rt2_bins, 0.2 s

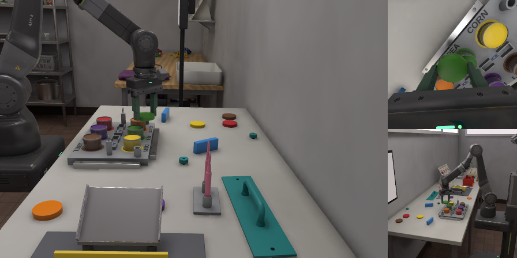R 460 40 960, 0 0 -100, -70 -71 0, 58. Base. Camera 558 -970 1268, 6 94 -33, 100 -5 4

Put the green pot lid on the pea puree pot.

0 109 120 126 128 128 128 128 128 128 128
